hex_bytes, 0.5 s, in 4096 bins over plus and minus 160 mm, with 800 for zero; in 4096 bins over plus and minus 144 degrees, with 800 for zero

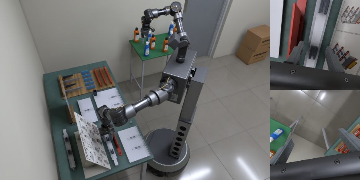R 129 1172 1831, 0 100 0, -39 0 -92, 110. L -171 1516 932, 8 98 -19, -93 0 -37, 52. Base. Camera 2428, 2 72 70, 100 -3 0

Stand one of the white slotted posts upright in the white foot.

80080080080080080000078B8049DA800800800878800800800
